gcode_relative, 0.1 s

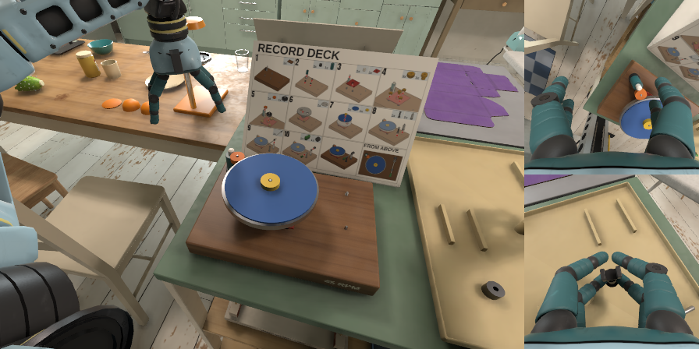R 682 -384 92, 70 -12 -70, -17 -99 0, 3, tips 19 -12 130, 19 8 129, -19 14 130, -19 -13 131. L 469 380 212, 0 0 -100, 71 -71 0, 112, tips 19 66 131, 19 -66 131, -19 -66 131, -19 66 131. Base. Camera 126 36 491, 62 31 -72, 45 -89 0

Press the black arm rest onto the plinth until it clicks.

T1 G91 G1 X-13.4 Y26.7 Z2.0 A0.1 B0.0 C0.6 S0.0
T1 M100 (thumb) 0.0 4.1 -1.1
T1 M100 (index) 0.0 -6.9 -3.3
T1 M100 (middle) 0.0 -6.5 -2.9
T1 M100 (ring) 0.0 5.9 -2.9
